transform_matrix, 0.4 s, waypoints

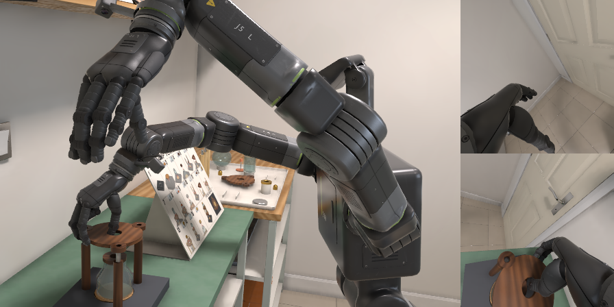R 626 105 174, 2 1 -100, 81 58 2, 38, tips 15 19 124, 23 73 125, 6 73 125, -11 43 56, -22 41 51. L 519 483 466, 0 0 -100, -47 -88 0, 96, tips 15 12 123, 21 -106 124, 4 -106 125, -13 -107 122, -28 -104 102. Base. Camera 404 1067 597, -5 -97 -23, -100 4 6
right matrix: -0.584 0.811 0.021 0.626 0.811 0.584 0.007 0.105 -0.007 0.021 -1.000 0.174; gripper: 0.038; thumb: 0.015 0.019 0.124; index: 0.023 0.073 0.125; middle: 0.006 0.073 0.125; ring: -0.011 0.043 0.056; little: -0.022 0.041 0.051
left matrix: 0.881 -0.473 0.003 0.519 -0.473 -0.881 0.001 0.483 0.002 -0.002 -1.000 0.466; gripper: 0.096; thumb: 0.015 0.012 0.123; index: 0.021 -0.106 0.124; middle: 0.004 -0.106 0.125; ring: -0.013 -0.107 0.122; little: -0.028 -0.104 0.102
base: 0.000 0.000 0.000

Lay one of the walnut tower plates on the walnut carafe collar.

right matrix: -0.599 0.801 0.020 0.626 0.801 0.599 0.007 0.105 -0.007 0.020 -1.000 0.165; gripper: 0.025; thumb: 0.016 0.043 0.118; index: 0.023 0.061 0.123; middle: 0.006 0.061 0.121; little: -0.021 0.040 0.053
left matrix: 0.881 -0.473 0.003 0.520 -0.473 -0.881 0.002 0.483 0.001 -0.004 -1.000 0.466
